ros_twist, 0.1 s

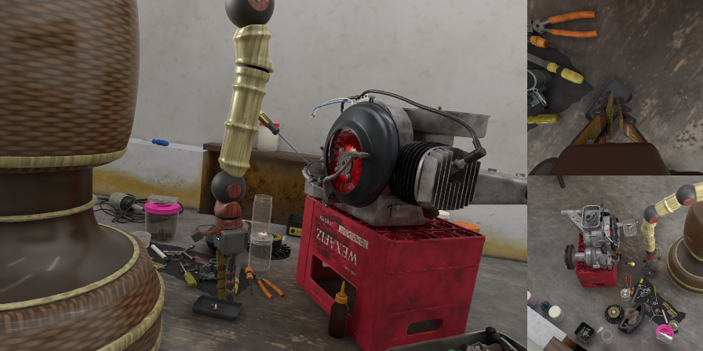R 409 -166 59, 7 -3 -100, -39 -92 0, 8. Camera -237 -807 538, 74 65 -18, 67 -74 10

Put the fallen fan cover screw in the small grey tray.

twist: {linear: {x: 0.002, y: -0.005, z: -0.023}, angular: {x: 0.06, y: -0.02, z: -0.31}}
gripper: {position: 0.007}
